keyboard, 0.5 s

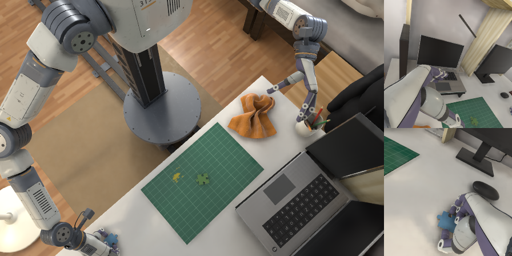R -280 1096 -68, 18 97 19, 68 1 -73, 23, tips 16 21 106, 17 73 107, 6 44 68, -10 41 60, -21 40 54. L 280 775 325, -63 54 -56, -65 3 76, 96, tips 15 12 123, 21 -106 124, 4 -106 125, -13 -107 122, -28 -104 102. Base. Camera 1092, 1 95 31, 100 -1 0

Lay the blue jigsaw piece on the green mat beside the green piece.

R> d22 r44 w9 e3 x15
